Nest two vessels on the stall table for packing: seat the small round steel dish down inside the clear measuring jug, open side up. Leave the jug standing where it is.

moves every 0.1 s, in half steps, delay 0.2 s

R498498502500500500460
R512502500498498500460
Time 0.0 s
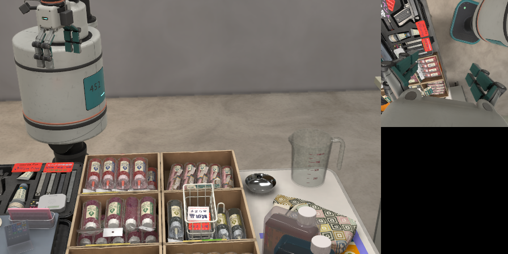C528 R405642618500600500539500592120e389506705

R534506497496496498460
R562514496492492498460
R588520493488488496460
R602522491486486496460
R606522489486484496462
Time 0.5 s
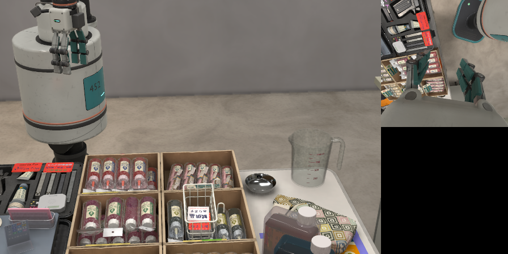C528 R415644617501600495535504594069e390506703

R606522489486484496500
R606524491486486494500
R606524491484486497500
R606522491484484497500
R606522489486484496500
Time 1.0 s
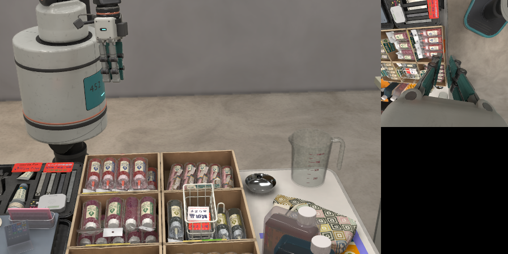C528 R444651614504598482522517596020e398507690

R606524489486486498500
R606524489484486499500
R606522491484486499500
R606522491486486498500
R606522491486486500500
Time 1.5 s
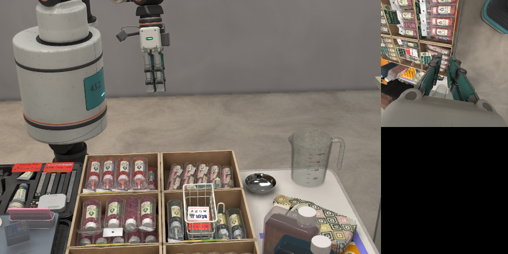C528 R477659611508594467507532594020e420514677

R606522489484486501500
R606522489484486501500
R604524491484486501500
R604524491484486501500
R606522491484486503500
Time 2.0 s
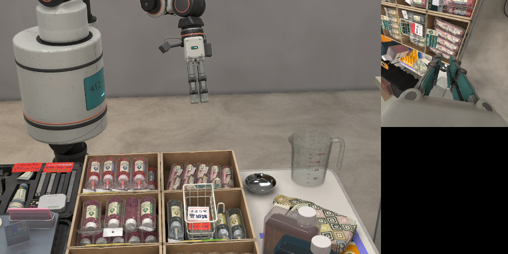C528 R504666608511589456496544590020e436522673

R606522491484486503500
R602522489484488503500
R598520489484488503500
R584516491486490502500
R560512494490492500500
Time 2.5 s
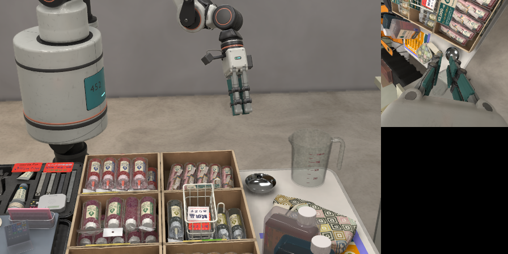C528 R533673605514582445484557581020e455536672

R532504497
R508500500498498500500
R498496500
hold
hold
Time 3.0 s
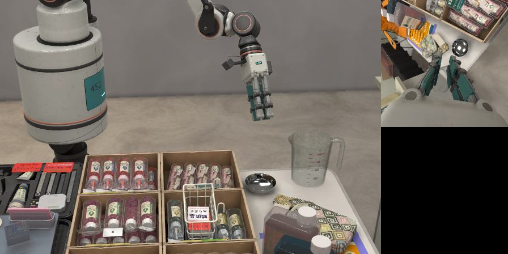C528 R544676604516579440479562576020e463544672

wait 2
R496496498
hold
R496496500
hold
R498496500
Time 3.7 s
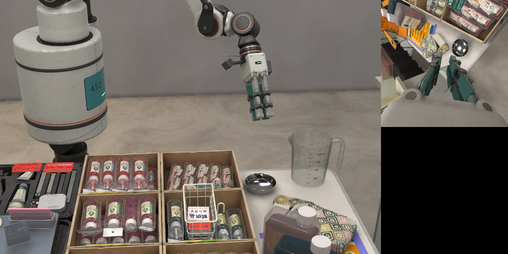C528 R544675604516579440479562576020e463544672

R498500500502502500500
R500514502504506498500
R504532506508514498500
R508554510514522500500
R512568514516528499500
R512574514516532499500
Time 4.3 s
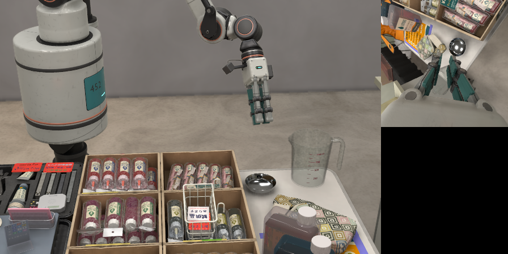C528 R545681605512581443486558580020e465547672

R510574510516532499500
R504574502516532501500
R500568494514532502500
R498552488510526502500
R496534488506516502500
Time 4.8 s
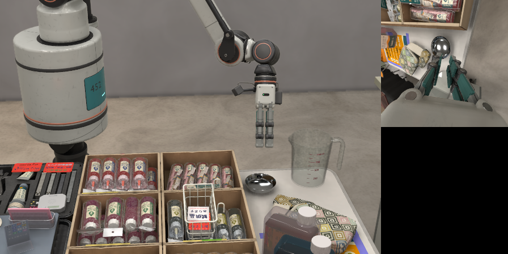C528 R548704606495589455514545588020e476568667

R496514494504508500500
hold
R498496498
hold
hold
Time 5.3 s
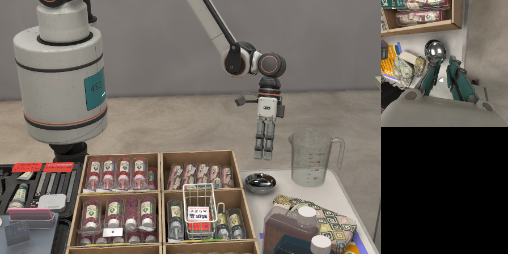C528 R547708605491591459521542588020e478573664

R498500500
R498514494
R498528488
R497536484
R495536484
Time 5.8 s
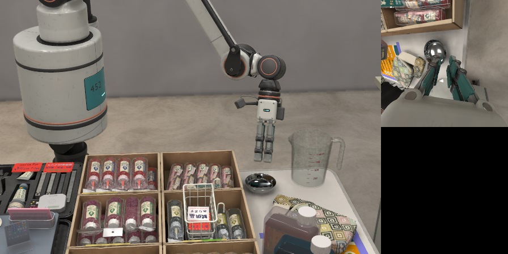C528 R547711604491591459520542588020e478574664

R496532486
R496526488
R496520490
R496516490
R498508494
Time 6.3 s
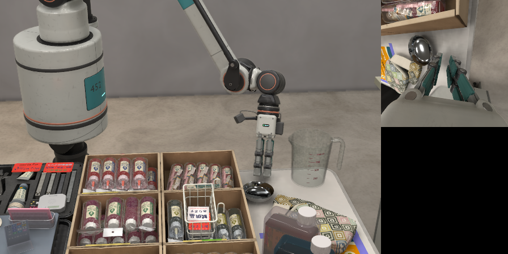C528 R547721599491591459520542588020e480584660

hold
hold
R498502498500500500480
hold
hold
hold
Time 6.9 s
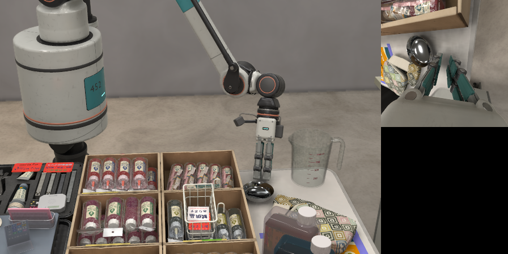C528 R547722599491591459520542589018e480585660

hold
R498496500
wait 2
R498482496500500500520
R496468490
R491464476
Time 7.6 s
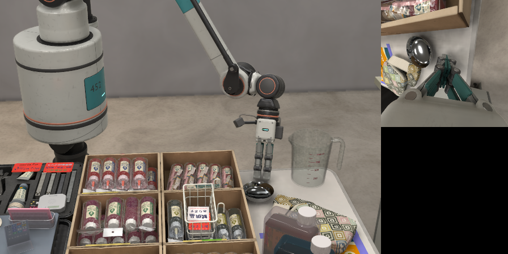C528 R546722599491591459520542588000e480584660

R489472464
R489490464
R491506472498500500500
R493516482
R496520488
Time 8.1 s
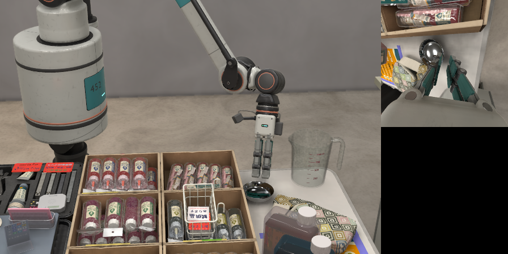C528 R544717591490591459520542588020e477582656

R496520490
R496516492
R498508496
hold
R498502498500500500480
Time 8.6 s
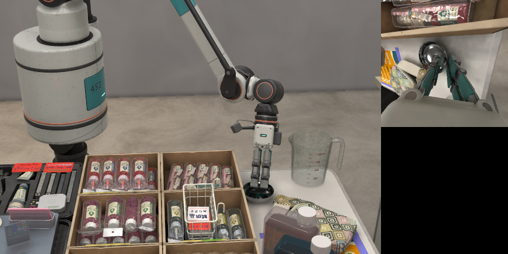C528 R544722588490590459520543588020e478586655

hold
hold
hold
hold
hold
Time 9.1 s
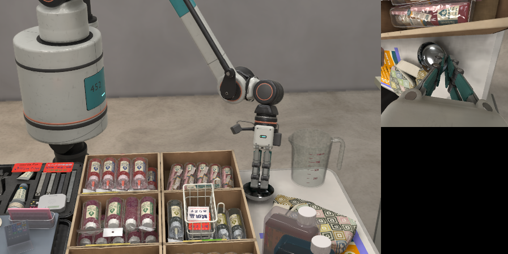C528 R544722588490591459520542588010e477587655

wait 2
R498476500
R498452500502502498500
R500426500508508490500
R502408498511514484500
R502398498515518479500
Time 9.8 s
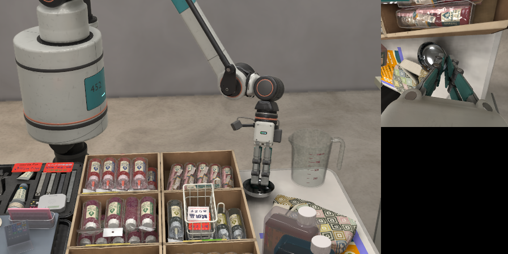C528 R544718588491591459521542588009e477583655

R504396498517520477500
R506396496519520477500
R512400500519520479500
R522414505519522479500
R536430513521522479500
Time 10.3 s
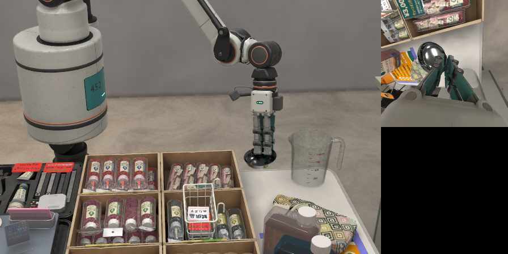C528 R545691587502597474542523588009e466560654

R555450522521522479500
R571466530521522481500
R585482537523522483500
R591492541525522483500
R593496543523522483500
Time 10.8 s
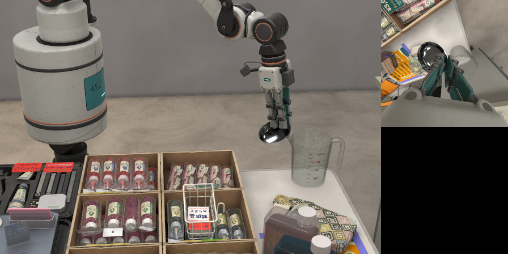C528 R557674591516598492561496579009e462554655

R585496539522520485500
R565496530518514487500
R543498521514510492500
R520498511
R506498506
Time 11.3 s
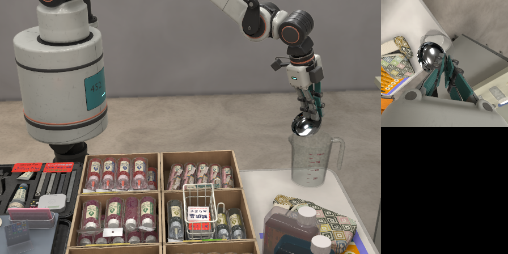C528 R580673601529596508573473563009e469565654

hold
hold
R498518500
R498538500502500498500
R498552502
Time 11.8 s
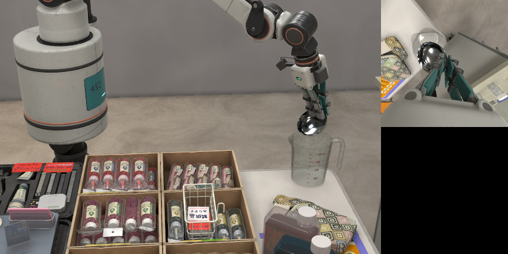C528 R583673603530595510574470560009e470567654

R496556502
R496558502
R498558500
R498558500
R498558500
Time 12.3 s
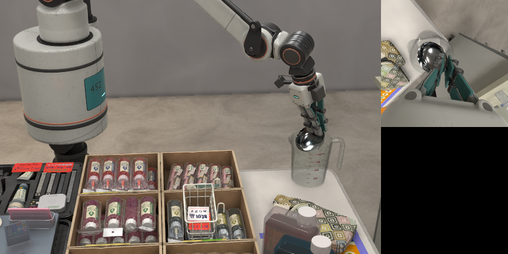C528 R583688603531594511574468560009e472575652

R498554502
R498550502
R498542500
R498534500
R498524500
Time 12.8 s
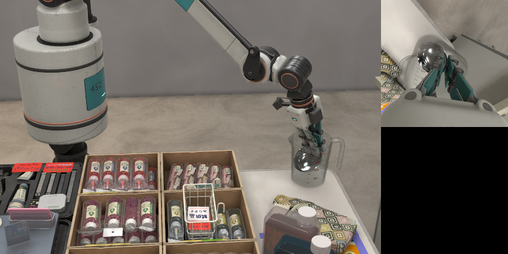C528 R583705603531594511574469560009e476589650

R498516502
R498508502
hold
R498496500
hold
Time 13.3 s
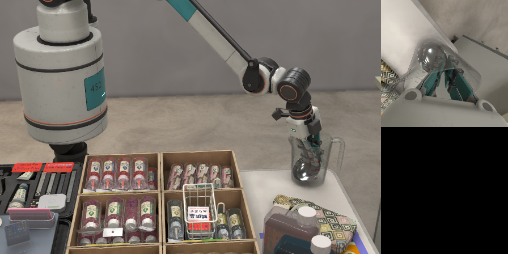C528 R583711603531594511574469560009e476593650

hold
hold
hold
R500496502
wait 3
R498496500500500500510
R498496500500500500506
hold
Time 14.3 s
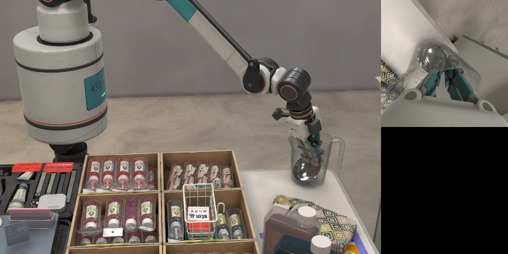C528 R583711603531594511574469560009e476593650

hold
R498494500
R498488500
R498476502
R498462502
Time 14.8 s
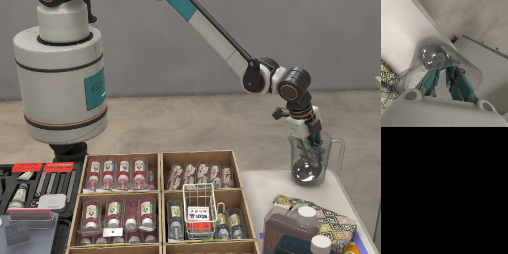C528 R583711603531594511574469560015e476593650

R498446500
R498428500
R498416500
R500414502
R492418504498500496540
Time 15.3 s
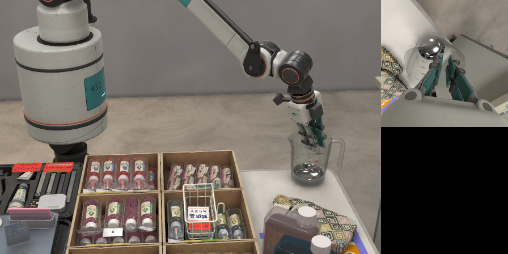C528 R583697603531594511574469560015e475583651

R482420511496500492540
R467430517491500484540
R451446526487500474540
R447462528487500474500
R457472523491500480500
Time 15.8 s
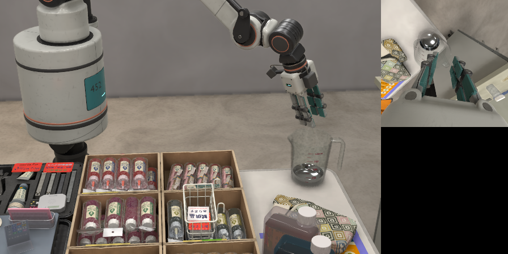C528 R578677606539592506571465562053e468563655

R474484513494500488500
R488492504
R496496502
hold
hold
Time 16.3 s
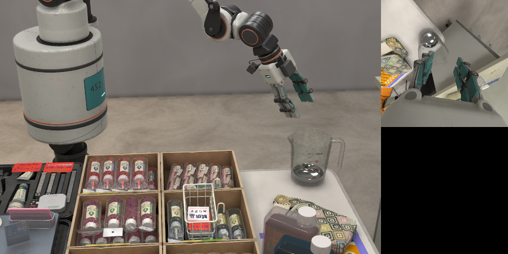C528 R570672610551586500566461564059e460548659

hold
hold
hold
hold
hold
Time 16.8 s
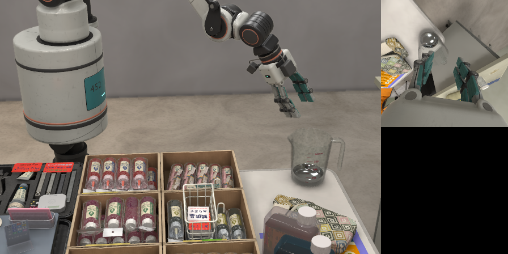C528 R570672610551586500566461564059e460548659

hold
hold
hold
hold
hold
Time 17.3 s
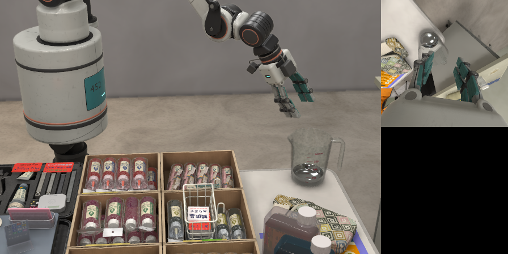C528 R570672610551586500566461564059e460548659

done
